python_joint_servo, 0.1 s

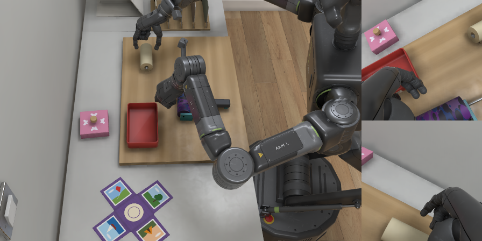R joints 92 35 -74 83 -112 59 -139, 664 -111 95, 3 26 -97, 98 20 9, 36, tips 15 12 124, 15 82 126, 6 43 74, -10 41 66, -21 39 60. L joints 93 37 -72 101 76 -88 78, 524 95 93, -30 -31 -90, -92 -15 36, 52, tips 15 -13 124, 24 -80 125, 6 -80 125, -10 -40 66, -22 -39 60. Torso joints 179. Camera 426 935 1160, 5 -57 -82, -99 -15 4
right.servo_j([1.610, 0.617, -1.294, 1.446, -1.956, 1.026, -2.422])
right.gripper.move(0.036)
right.move_thumb(0.015, 0.012, 0.124)
right.move_index(0.015, 0.082, 0.126)
right.move_middle(0.006, 0.043, 0.074)
right.move_ring(-0.010, 0.041, 0.066)
right.move_little(-0.021, 0.039, 0.060)
left.servo_j([1.629, 0.649, -1.250, 1.771, 1.320, -1.543, 1.367])
left.gripper.move(0.052)
left.move_thumb(0.015, -0.013, 0.124)
left.move_index(0.024, -0.080, 0.125)
left.move_middle(0.006, -0.080, 0.125)
left.move_ring(-0.010, -0.040, 0.066)
left.move_little(-0.022, -0.039, 0.060)
torso.move(0.179)

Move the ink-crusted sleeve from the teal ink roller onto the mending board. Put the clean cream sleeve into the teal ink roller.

right.servo_j([1.586, 0.618, -1.302, 1.448, -1.974, 1.002, -2.417])
right.gripper.move(0.030)
right.move_thumb(0.015, 0.017, 0.124)
right.move_index(0.016, 0.079, 0.126)
right.move_ring(-0.010, 0.040, 0.065)
left.servo_j([1.613, 0.635, -1.252, 1.750, 1.346, -1.549, 1.366])
left.gripper.move(0.047)
left.move_thumb(0.015, -0.018, 0.124)
left.move_index(0.024, -0.078, 0.125)
left.move_middle(0.006, -0.078, 0.125)
left.move_ring(-0.010, -0.041, 0.065)
left.move_little(-0.021, -0.040, 0.059)
